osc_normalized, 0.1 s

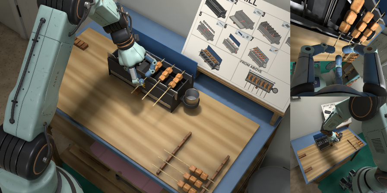R 479 -3 138, 3 -43 -90, -5 -90 43, 21, tips 0 -18 133, 16 9 132, -16 9 132. Base. Camera -260 -525 1242, 49 34 -80, 58 -82 0

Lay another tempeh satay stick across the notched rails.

[-0.034, -0.064, 0.025, 0.001, 0.000, -0.100, 0.69, 0.000, 0.000, 0.000, 0.000, 0.000, 0.000, 0.000, 0.000, 0.000, 0.000, 0.000, 0.000]
